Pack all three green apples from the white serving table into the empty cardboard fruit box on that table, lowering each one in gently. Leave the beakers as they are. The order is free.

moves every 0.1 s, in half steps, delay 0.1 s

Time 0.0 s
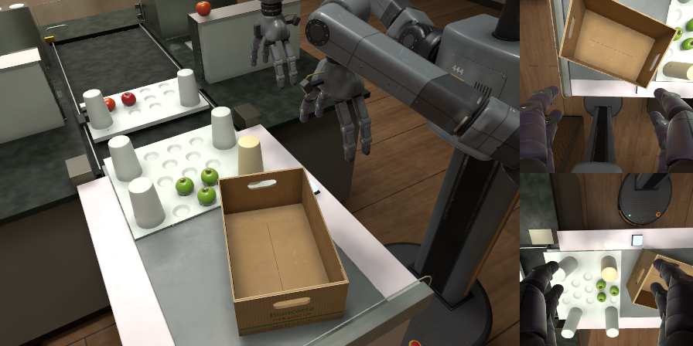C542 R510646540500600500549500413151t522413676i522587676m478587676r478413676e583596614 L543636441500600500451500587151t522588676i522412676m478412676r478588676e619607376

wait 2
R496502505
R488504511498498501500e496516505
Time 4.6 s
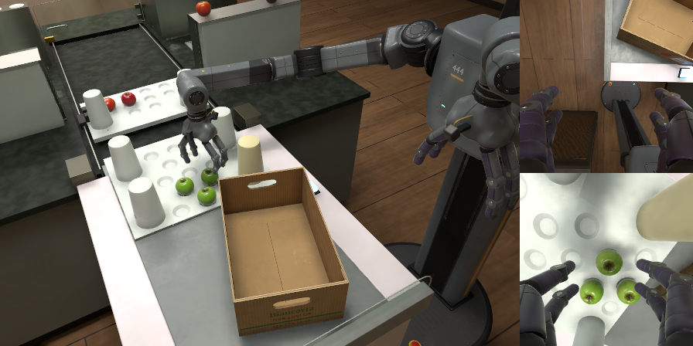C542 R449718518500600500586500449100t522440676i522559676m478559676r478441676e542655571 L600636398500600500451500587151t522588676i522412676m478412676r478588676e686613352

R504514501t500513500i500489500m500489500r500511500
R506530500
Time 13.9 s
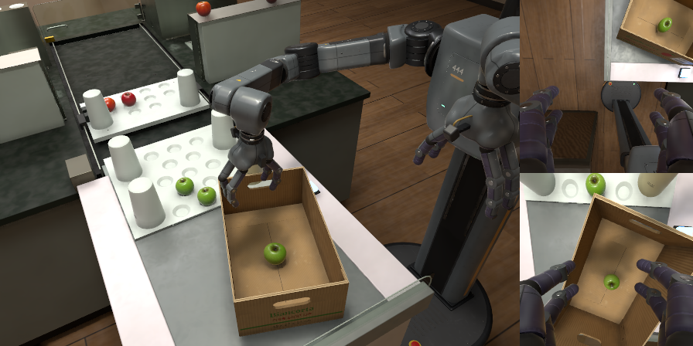C542 R492688450492600505583504556100t523441676i522559676m478559676r478441676e533641546 L600636398500600500451500587151t522588676i522412676m478412676r478588676e686613352

R432498579508470509500
R432500577508472509500
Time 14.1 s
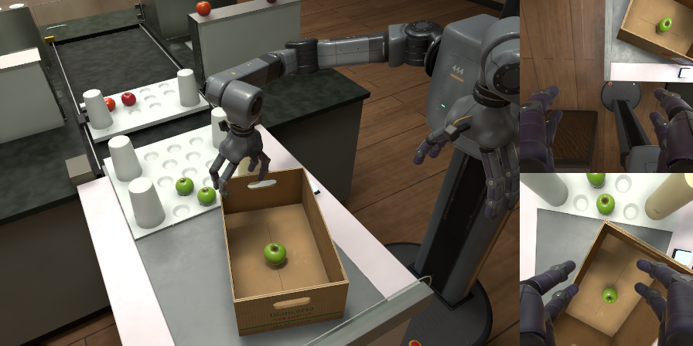C542 R483688461487599507574505568100t523441676i522559676m478559676r478441676e533640552 L600636398500600500451500587151t522588676i522412676m478412676r478588676e686613352

R432504577508472509500
R430508577506472508500
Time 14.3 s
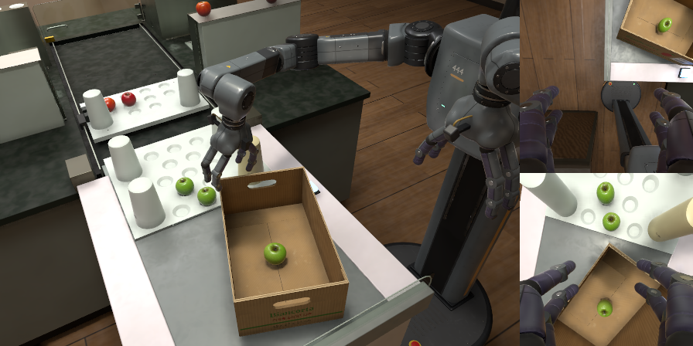C542 R475688469483598508565505576100t523441676i522559676m478559676r478441676e534639557 L600636398500600500451500587151t522588676i522412676m478412676r478588676e686613352

R430512577506474508500
R431518575506476508500
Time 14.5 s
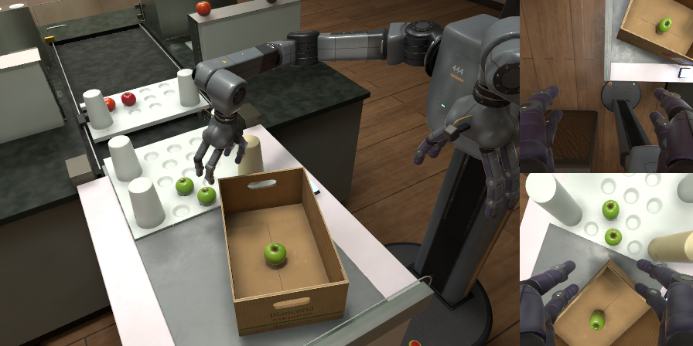C542 R467689478480598508556505583100t523441676i522559676m478559676r478441676e535638562 L600636398500600500451500587151t522588676i522412676m478412676r478588676e686613352

R431524573506478508500
R433534567504480507500
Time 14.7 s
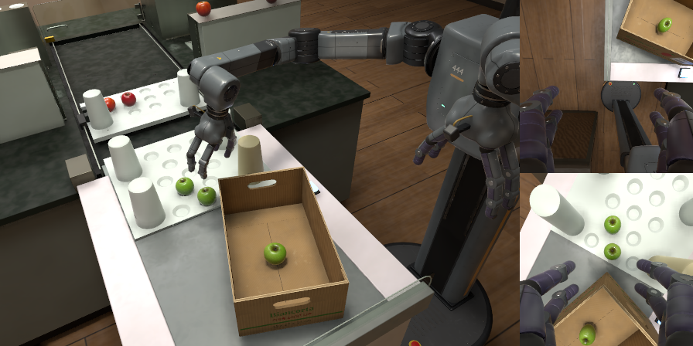C542 R459691486476597509548504588100t523441676i522559676m478559676r478441676e536638567 L600636398500600500451500587151t522588676i522412676m478412676r478588676e686613352

R433546563504482507500
R437560554503488505500
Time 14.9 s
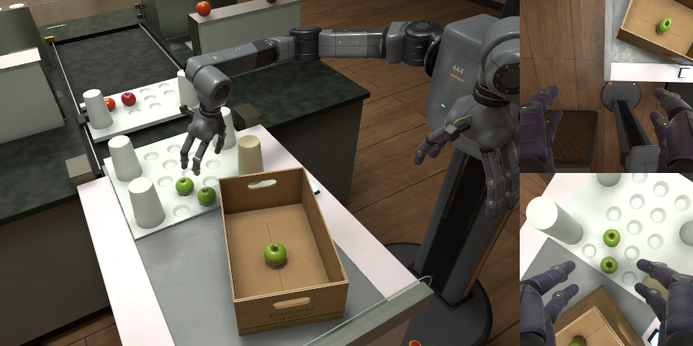C542 R451694494473596508541503591100t523441676i522559676m478559676r478441676e537638569 L600636398500600500451500587151t522588676i522412676m478412676r478588676e686613352

R447568544501494502500
R460570527
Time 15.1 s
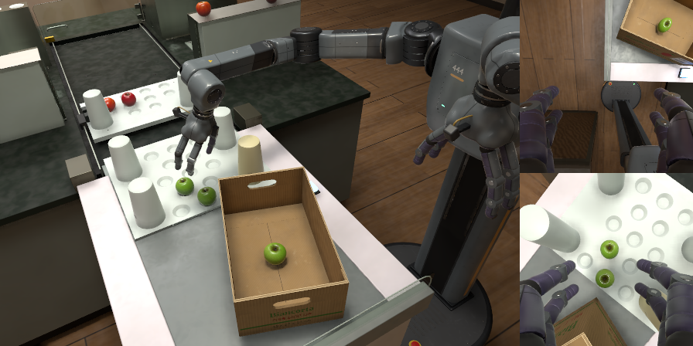C542 R446699499472596508536503593100t523441676i522559676m478559676r478441676e538640570 L600636398500600500451500587151t522588676i522412676m478412676r478588676e686613352

R471568514
R482556505
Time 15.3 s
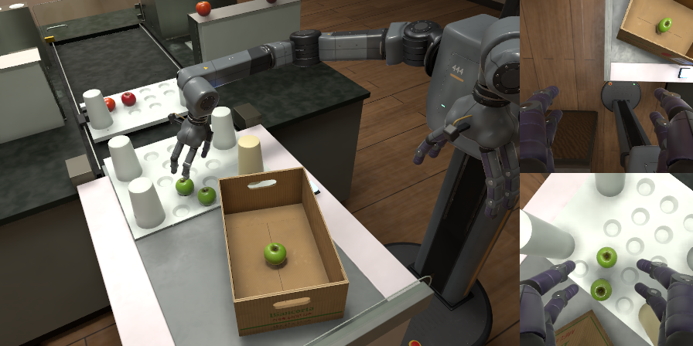C542 R439708504471595508535502594100t523441676i522559676m478559676r478441676e538642569 L600636398500600500451500587151t522588676i522412676m478412676r478588676e686613352

R489542501
R494522500
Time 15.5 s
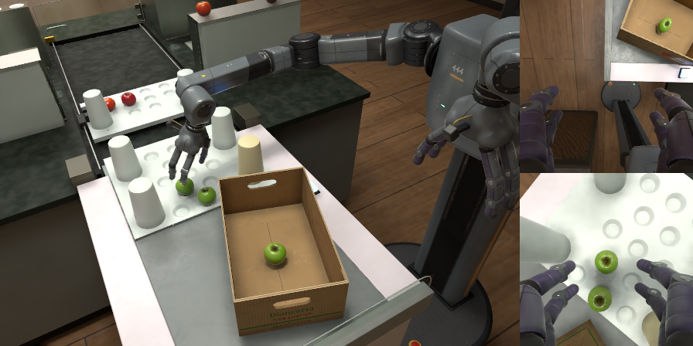C542 R437715505471595508535502594100t523441676i522559676m478559676r478441676e537644567 L600636398500600500451500587151t522588676i522412676m478412676r478588676e686613352

hold
hold
